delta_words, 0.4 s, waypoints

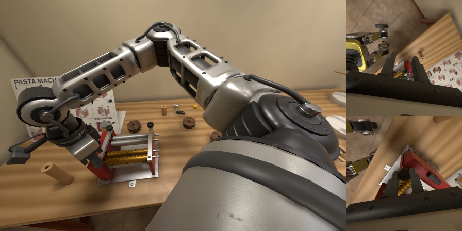R -238 340 171, 0 100 0, -84 0 55, 25. L -384 59 -59, 0 100 0, -67 0 74, 37. Base. Head -52 42. Camera 1326, 0 67 74, 100 0 0

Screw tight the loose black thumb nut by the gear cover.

R ccw 19 open 15 B500500500 E500500
